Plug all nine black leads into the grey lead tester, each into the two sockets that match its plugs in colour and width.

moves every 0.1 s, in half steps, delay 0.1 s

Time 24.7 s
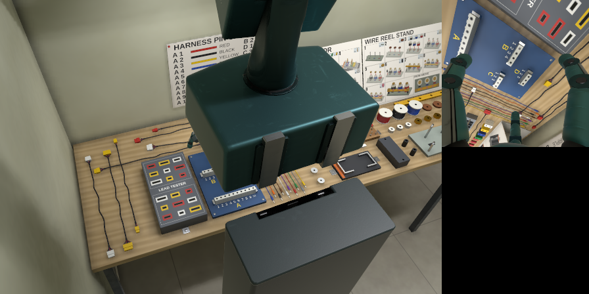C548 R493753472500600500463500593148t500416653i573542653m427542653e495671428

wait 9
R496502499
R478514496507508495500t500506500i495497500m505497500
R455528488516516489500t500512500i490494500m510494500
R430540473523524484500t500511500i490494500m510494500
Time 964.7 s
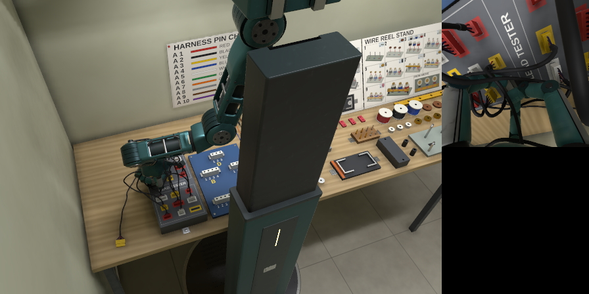C548 R444776451500600503443503418020t500477639i495497624m478513639e496701446

hold
hold
R503522496
R503524496t500524484i499500500m531482477
R503526494
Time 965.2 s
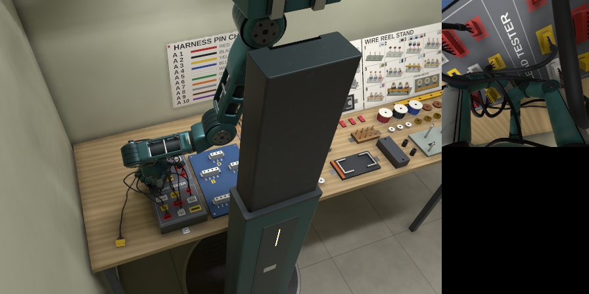C548 R444776451499600504443503418019t500477639i496497625m477513639e496701446

Rt500524484i499499499m532482476
hold
hold
R503516496
R503510496496500497500
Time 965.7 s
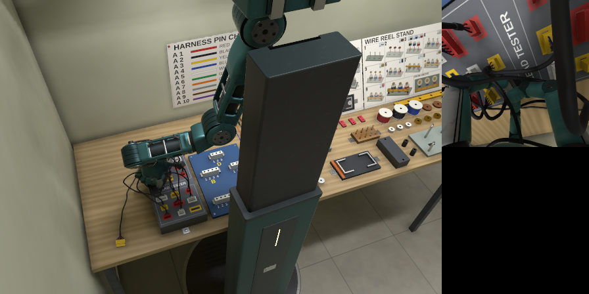C548 R444777451499600504443503418018t500478638i496497624m479512639e496701446

R502506498498500500500
R502502498
R502500498500500500500t500523485i499500500m529483477
R502498498502500500500t500522485m529483478
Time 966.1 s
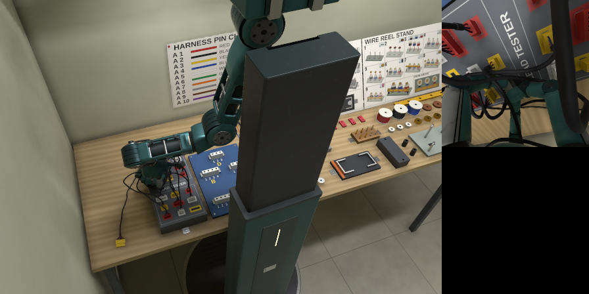C548 R444777451499600504443503418017t500478639i496498625m479512639e496701446

R502498498502500500500t500522486i500500501m528484479
Rt500521486i501501501m527484480
R502500498500500500500t500520487i502501501m526485481
Rt500519488i502501502m525485483
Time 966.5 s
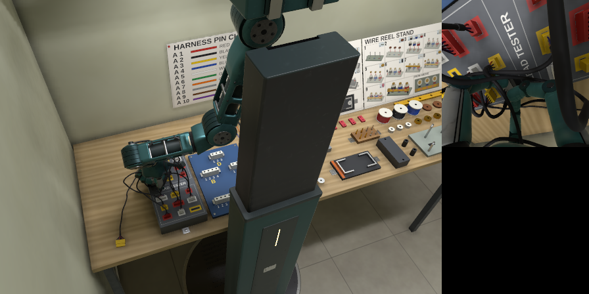C548 R444776451499600506443504418017t500479640i496498626m479512640e497701446

Ri502501502m524486483
Rt500518489i502501502m524486484
Ri502501502
R502500498501500496500i502501502m523486484
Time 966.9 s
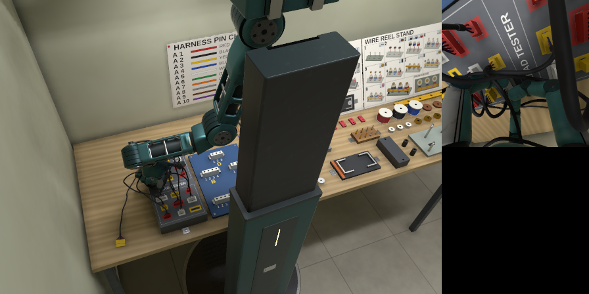C548 R444776451499600506443504418016t500479640i498499627m479512640e497701446

R502500498501500494500
R502502498t500517489
R502504498500500498500m523487485
R504506499500500498500
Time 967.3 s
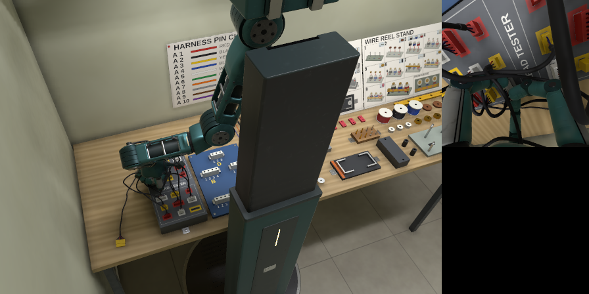C548 R444776451501600506443506418015t500479640i499499628m479512640e495701446

hold
hold
Rm524486484
R504508499
hold
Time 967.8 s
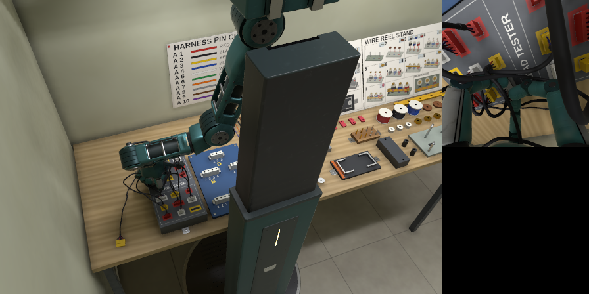C548 R444776451501600507443506418015t500479640i499499627m479512640e495701445

hold
R502506498498500500500t500516490i503502503m521488487
R502504498497500504500t500514492i505503505m519489489
Rt500513492i506504505m517490490
Rt500512493i507504505m516491491
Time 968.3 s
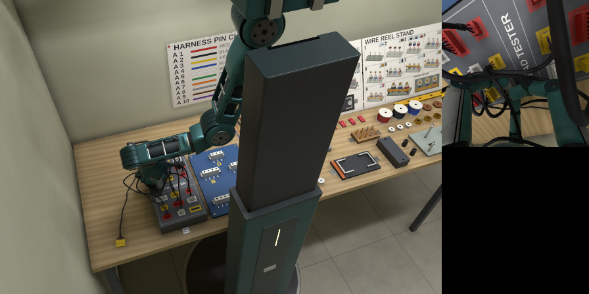C548 R444776451500600506443505418015t500479640i500500628m479512641e496701446

Rt500511494i504503503m515491492
Ri503502502m514492493
Rt500510494
Rt500510495
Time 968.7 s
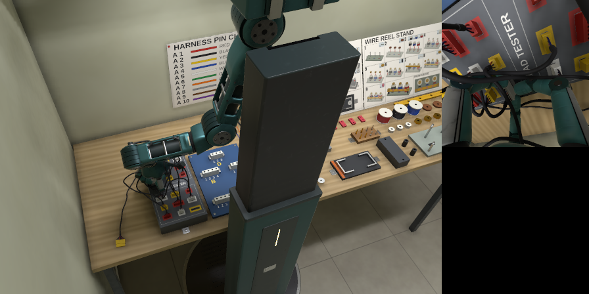C548 R444776451499600506443505418020t500478640i507504634m479512641e496701446

Ri501501501
Rm513492494
Rt500510495
hold
hold
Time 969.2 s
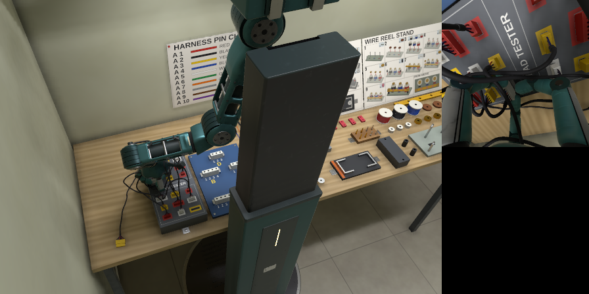C548 R444776451499600506443505418021t500478640i508504634m479512641e496701446

hold
hold
hold
Rm513493494
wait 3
R500500500500500500500
hold
hold
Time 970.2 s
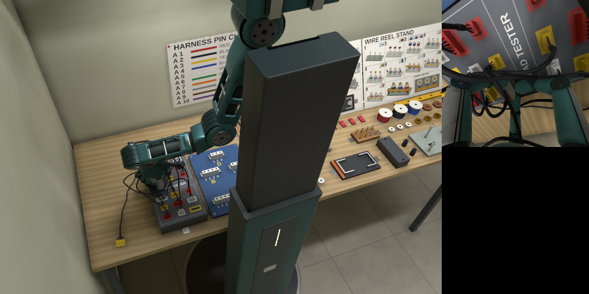C548 R444776451500600506443505418021t500478640i508505634m478513641e496701446

hold
R500500500
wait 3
Rt500509495i501501501
R500502500t500505495i505503501m509495494
R500504500498500500500t500499497i511506502m503499495
Rt500496497i514508502m499501496
Rt500496497m498501496
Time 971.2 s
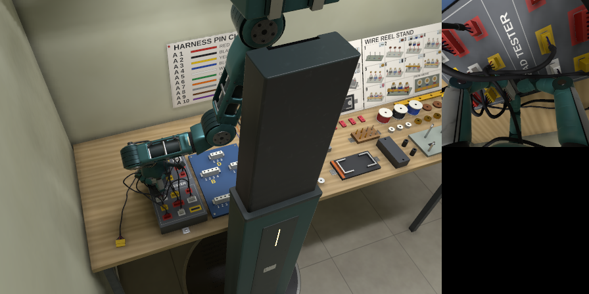C548 R444776451500600506443504418025t500477639i513507635m478513640e496701446

Rt500496498i509505500
Rm500500498
Ri505503500
Rt500498500
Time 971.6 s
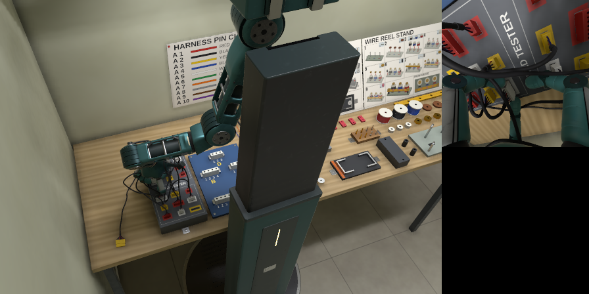C548 R444776451500600505443504418037t500473636i523513636m476514636e496701446

hold
R500498500
R500498500498500500500t500499501i501500501m500500501
R500498500496500497500
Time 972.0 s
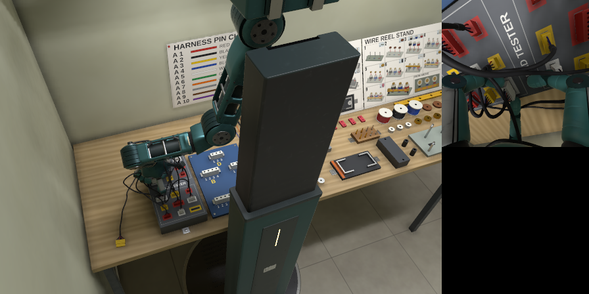C548 R444776451500600505443504418039t500473635i526515636m477513636e496701446

R500496500492498497500i499500501
R500494502489498496500i499499500
R502492502489498494500i498499500
R500492502493498495500t500500501
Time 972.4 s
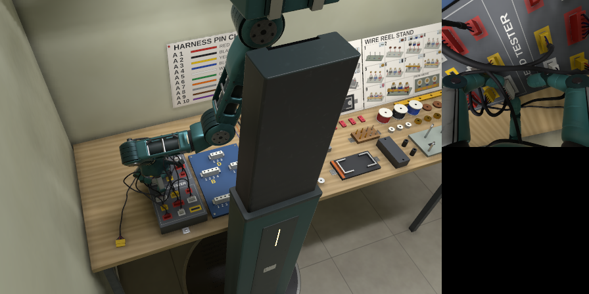C548 R444776450502600500444501417039t500472636i525515637m477514637e495701447

hold
R500498502498498500500
hold
hold
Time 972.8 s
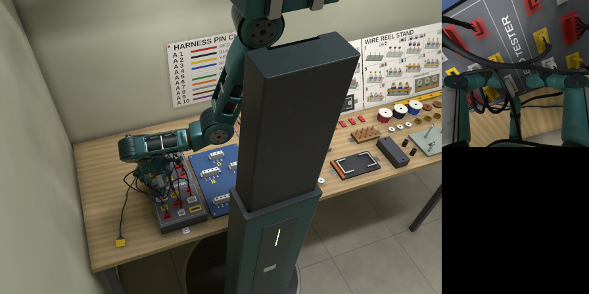C548 R444774450505600496445500417038t500473637i524514637m477514637e495701447

hold
Rt500504500i495497500m504497500
R500500500502500502500t500510500i490494500m509495500
Rt500511500i489494500m511494500
Rt500503497i496498497m506496496
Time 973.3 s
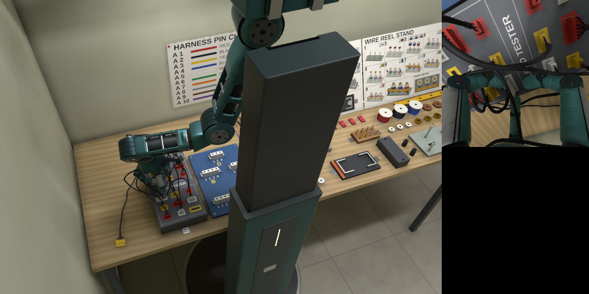C548 R444774451504600497445500417030t500476639i517510637m478513639e495701447

R500504498502500500500t500513491i488493490m518489487
R500506498504502501500t500520485i481489483m527485478
Rt500522484i482489484m529483475
Ri490494493
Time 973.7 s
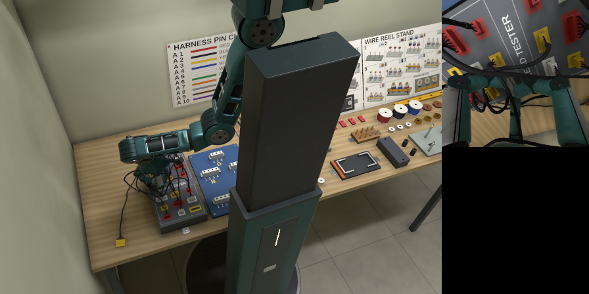C548 R444774451503600499444501417017t500476638i501501625m478513639e495701447

Rt500523484i498499502
Rm530482475
Rt500524483i498499502m531482475
Rt500525483i497498499
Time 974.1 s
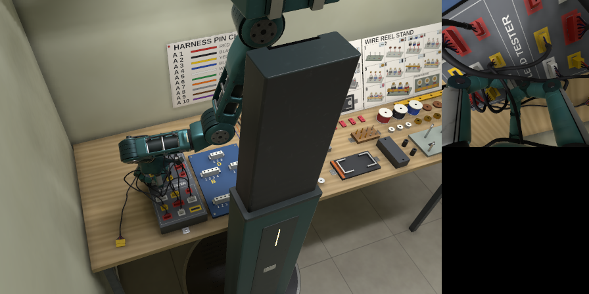C548 R444774451503600499444501417019t500477639i497498624m478513639e495701447

Rt500525482i497498498m532482474
hold
Rm532482475
Rt500524483i499499499m531482476
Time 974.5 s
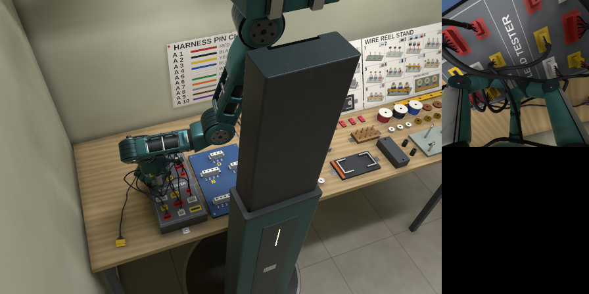C548 R444774451503600499444501417019t500477640i496497625m478513639e495701447

Rt500524484i499500500m530483477
R500506498504500503500t500523485i500500501m529483478
R503508496506500503500i501500501m528484479
R503512494506500503500t500522486i501501501m528484480
